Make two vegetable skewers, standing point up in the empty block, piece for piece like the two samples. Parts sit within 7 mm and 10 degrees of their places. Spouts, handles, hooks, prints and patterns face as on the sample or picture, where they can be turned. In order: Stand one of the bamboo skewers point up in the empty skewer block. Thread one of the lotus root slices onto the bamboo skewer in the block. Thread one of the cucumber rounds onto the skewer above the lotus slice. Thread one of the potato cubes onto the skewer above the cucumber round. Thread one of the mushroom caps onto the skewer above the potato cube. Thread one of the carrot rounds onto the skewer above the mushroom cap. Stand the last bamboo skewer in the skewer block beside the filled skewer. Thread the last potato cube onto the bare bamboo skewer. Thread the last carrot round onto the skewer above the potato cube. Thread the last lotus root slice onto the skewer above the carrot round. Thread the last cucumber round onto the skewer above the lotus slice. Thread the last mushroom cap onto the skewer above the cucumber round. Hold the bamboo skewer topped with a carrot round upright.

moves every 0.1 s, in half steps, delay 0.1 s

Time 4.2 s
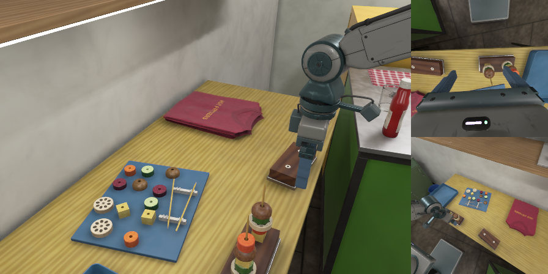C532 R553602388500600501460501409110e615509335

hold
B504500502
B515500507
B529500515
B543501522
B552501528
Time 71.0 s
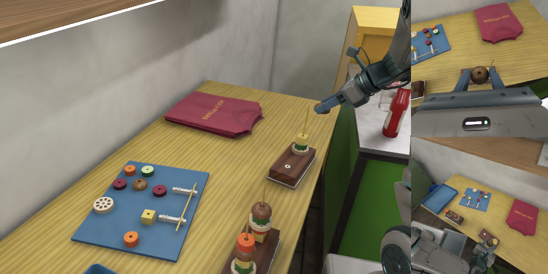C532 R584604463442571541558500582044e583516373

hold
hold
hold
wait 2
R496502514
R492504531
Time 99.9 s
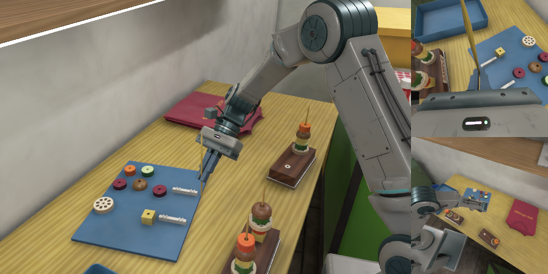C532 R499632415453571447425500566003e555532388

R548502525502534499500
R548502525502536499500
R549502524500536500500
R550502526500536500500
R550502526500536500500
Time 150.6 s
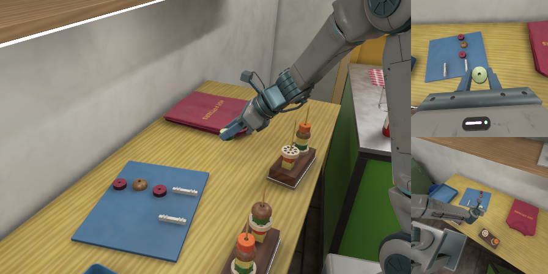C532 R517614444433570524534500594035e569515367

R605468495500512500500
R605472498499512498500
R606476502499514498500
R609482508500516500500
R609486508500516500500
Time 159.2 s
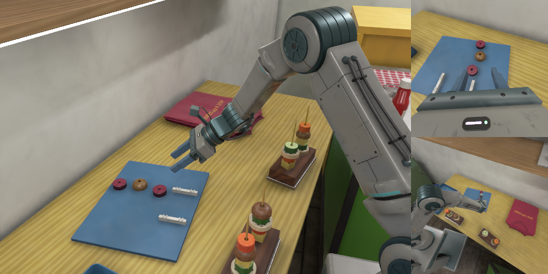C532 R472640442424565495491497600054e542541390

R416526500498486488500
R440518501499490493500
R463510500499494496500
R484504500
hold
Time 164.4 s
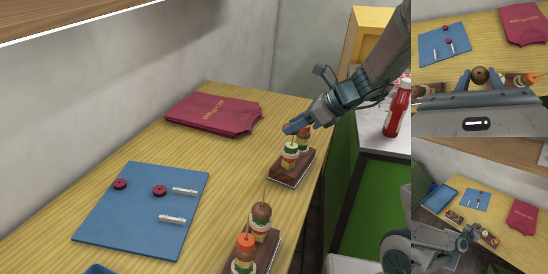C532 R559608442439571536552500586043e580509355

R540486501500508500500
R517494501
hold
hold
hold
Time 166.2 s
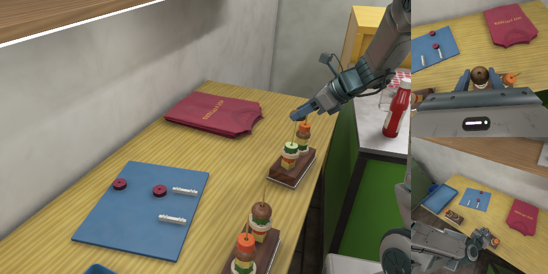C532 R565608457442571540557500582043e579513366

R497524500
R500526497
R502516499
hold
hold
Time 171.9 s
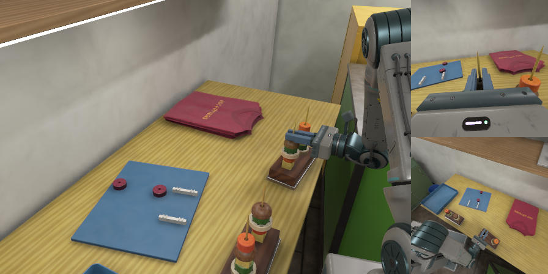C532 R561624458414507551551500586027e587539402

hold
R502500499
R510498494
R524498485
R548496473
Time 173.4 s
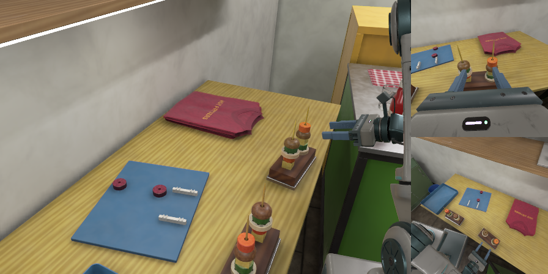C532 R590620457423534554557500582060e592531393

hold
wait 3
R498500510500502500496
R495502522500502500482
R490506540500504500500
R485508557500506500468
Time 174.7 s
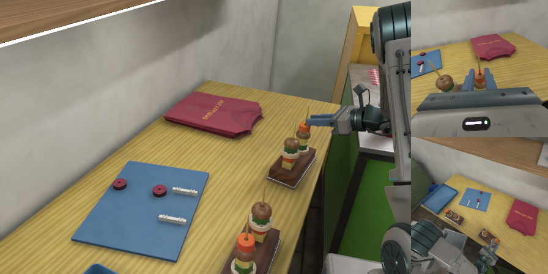C532 R581622476426534558561500579022e588535398

R479500515
R490500506
R498500501500500500497
hold
hold
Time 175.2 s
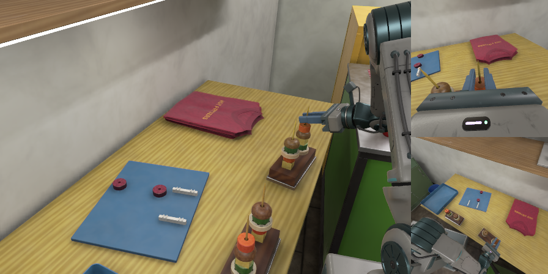C532 R578622479426534558561500579019e585536399

hold
R499500498500500500481
hold
hold
R501498502502494499500e495508507
R500498500502486499500
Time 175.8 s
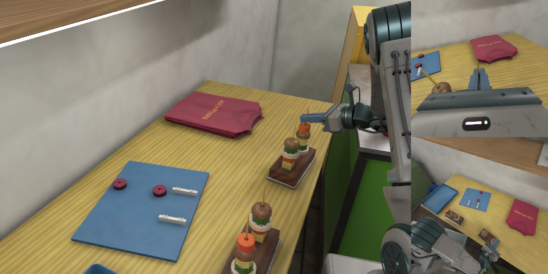C532 R577622479425534557561501579003e585537400

R500500500502484499500
R500500500502486499500
R500500500502492499500
hold
hold
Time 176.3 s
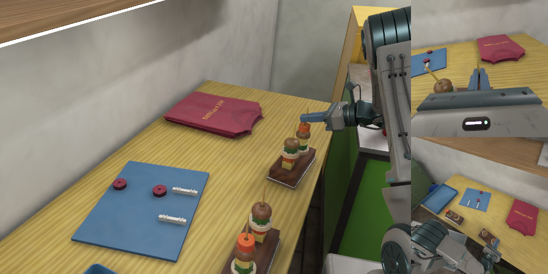C532 R577622479419534548552501586003e586539402

R501498502502500499537
hold
hold
hold
R505500496
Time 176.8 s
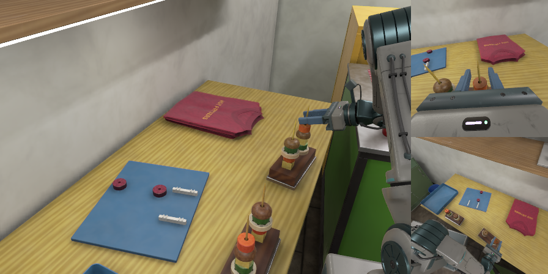C532 R577622479419534548552500586040e586539402

R512498492
R527492482
R544488471
R553484458497502497528
R554482444492504488500
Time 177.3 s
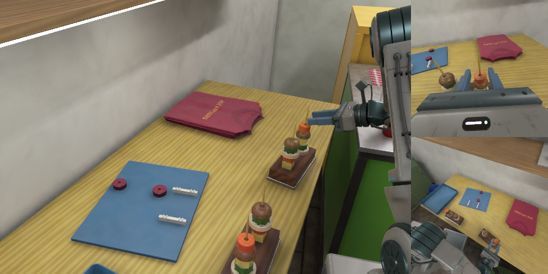C532 R587620473420536549552500585061e590536399

R541480437489506481534
R529482439488506479500
R518488453489506483510
R512494471491504489500
R507496484495502494500
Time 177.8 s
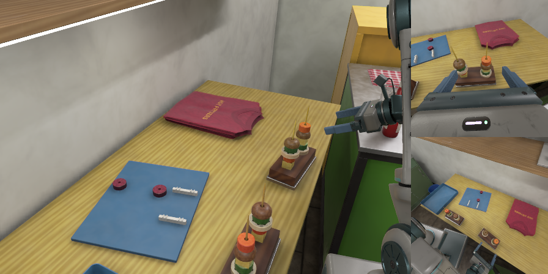C532 R594616459429551549557500582105e588526388

hold
hold
hold
hold
hold
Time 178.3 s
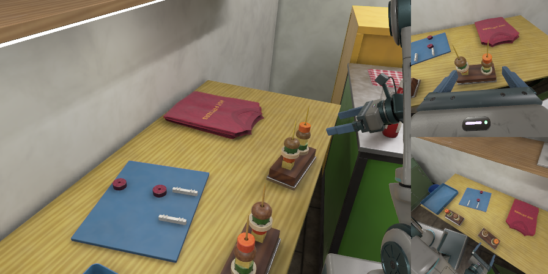C532 R595615458430553549557500582105e587525386

hold
hold
hold
hold
hold
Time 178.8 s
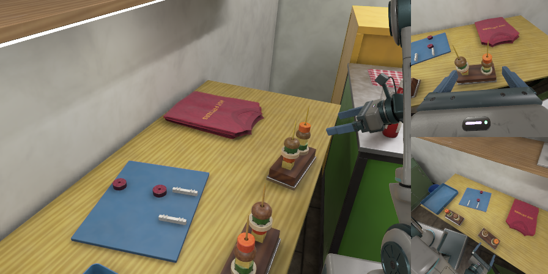C532 R595615458430553549557500582105e587525386

done
